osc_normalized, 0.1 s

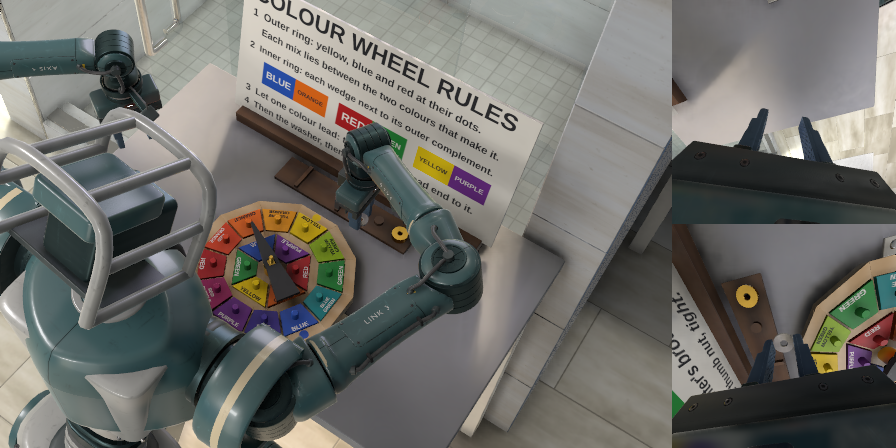R 505 -98 66, 0 0 -100, -100 1 0, 26. L 373 313 131, -1 -1 -100, -87 50 0, 44. Base. Camera -296 -528 1401, 47 28 -83, 56 -83 4

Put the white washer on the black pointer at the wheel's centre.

[-0.151, 0.075, 0.042, 0.000, 0.000, 0.000, 0.68, 0.000, 0.000, 0.000, 0.000, 0.000, 0.000, 0.20, 0.000, 0.000, 0.000]
